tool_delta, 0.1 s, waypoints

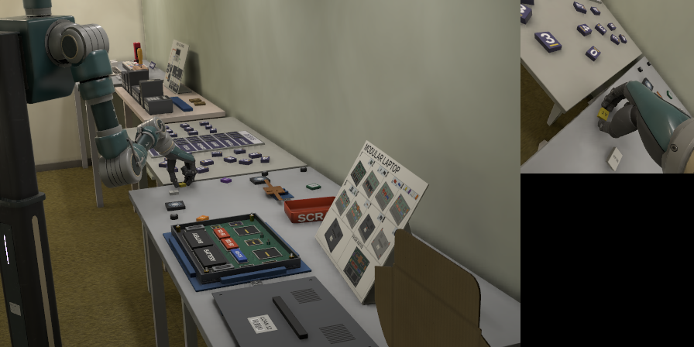R -289 689 2309, -1 100 0, 79 0 62, 24, tips 14 27 124, 24 66 125, 6 65 125, -10 40 66, -22 39 59. Base. Camera 704, -1 28 96, 100 4 0

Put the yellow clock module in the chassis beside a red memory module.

R500500501500500500482t501505500i500494500m500494500r500500500l500500500 B500500501
